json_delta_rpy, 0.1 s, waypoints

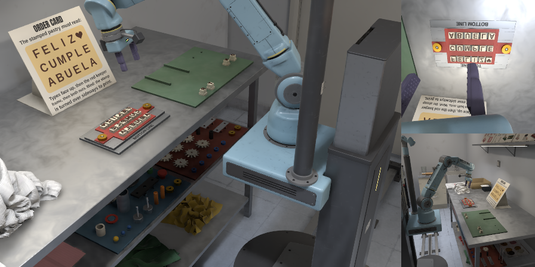R 492 259 1073, -25 -5 -97, -22 97 1, 72. Base. Camera -457 1304 1739, 46 -70 -55, -84 -54 -1

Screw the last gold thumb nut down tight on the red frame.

{"done": true}
